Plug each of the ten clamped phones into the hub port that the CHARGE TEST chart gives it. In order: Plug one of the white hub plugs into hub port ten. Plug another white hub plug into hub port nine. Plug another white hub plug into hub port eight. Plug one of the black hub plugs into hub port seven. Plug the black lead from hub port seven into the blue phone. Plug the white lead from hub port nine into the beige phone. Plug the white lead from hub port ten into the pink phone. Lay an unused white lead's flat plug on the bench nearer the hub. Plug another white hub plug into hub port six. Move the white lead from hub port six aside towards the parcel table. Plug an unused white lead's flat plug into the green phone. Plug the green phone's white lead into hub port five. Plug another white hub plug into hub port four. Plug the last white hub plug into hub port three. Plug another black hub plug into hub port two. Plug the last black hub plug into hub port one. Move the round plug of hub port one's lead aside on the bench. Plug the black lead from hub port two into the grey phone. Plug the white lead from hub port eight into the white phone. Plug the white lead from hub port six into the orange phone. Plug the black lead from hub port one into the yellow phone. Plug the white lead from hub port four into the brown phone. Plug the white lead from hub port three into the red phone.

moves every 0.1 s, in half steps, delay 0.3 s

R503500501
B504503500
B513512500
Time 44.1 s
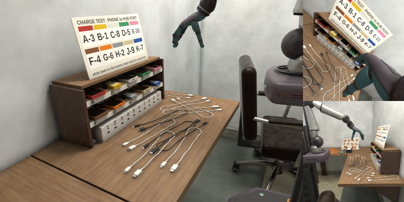C521 R538533495500600500409500541096t515488623i521606624m504606625r487607622l472604602e642446464

B524523500
B533531500
B538535500
B538535500
R501498502 B532529500
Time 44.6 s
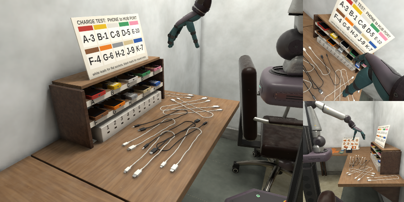C521 R527533492500600500409500541096t515488623i521606624m504606625r487607622l472604602e630446460

B522520500
B509509500
hold
hold
hold
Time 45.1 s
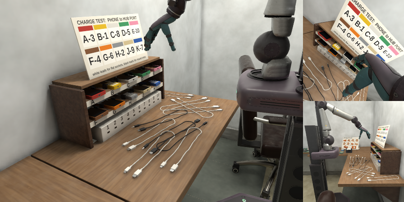C521 R506533485501600500409501541096t515488623i521606624m504606625r487607622l472604602e612446454

hold
hold
hold
hold
hold
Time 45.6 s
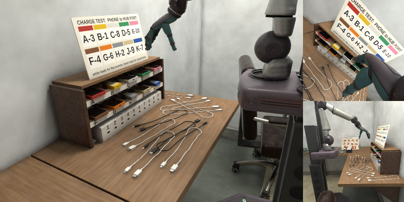C521 R508533485500600500409500541096t515488623i521606624m504606625r487607622l472604602e612446454

Ri499500500m500495500r500499500
Ri497500500m500471496r500482501l500495503
Ri495500500m501446477r501452490l503467506
Ri495500500m502447460r502437461l507440489
Rm502467455r502455449l507442460
Rm501489470r502481459l502469454
